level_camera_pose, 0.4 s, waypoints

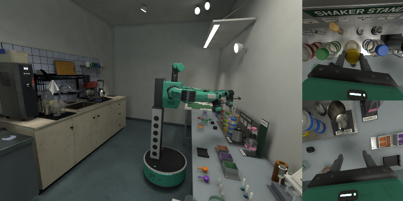R 630 386 1156, 25 97 -7, -27 0 -96, 64. L 890 387 1415, 18 98 -9, -49 1 -87, 43. Base. Camera 605, 1 20 98, 100 -4 0
R658597539525597493473500404064 L722597604518598491451501413043 B500500500

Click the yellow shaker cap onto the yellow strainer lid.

L723597604519598491452501412032
